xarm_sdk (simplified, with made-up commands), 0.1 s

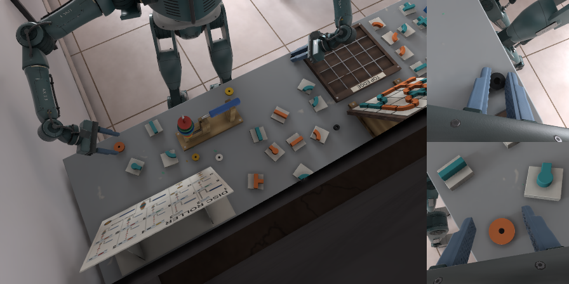R 492 -369 53, 11 70 -71, 99 -17 -1, 60. L 257 391 16, -24 -67 -71, -94 34 0, 19. Base. Camera 897 -70 981, -34 5 -94, 21 98 -2
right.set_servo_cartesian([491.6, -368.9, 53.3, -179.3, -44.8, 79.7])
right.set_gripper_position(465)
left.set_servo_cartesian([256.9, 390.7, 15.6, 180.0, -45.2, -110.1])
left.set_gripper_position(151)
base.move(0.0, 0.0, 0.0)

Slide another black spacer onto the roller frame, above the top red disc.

right.set_servo_cartesian([491.7, -368.9, 53.4, -179.2, -44.8, 79.7])
left.set_servo_cartesian([257.0, 389.3, 20.6, 180.0, -45.2, -109.6])
left.set_gripper_position(78)
base.move(-0.1, -0.1, 0.0)
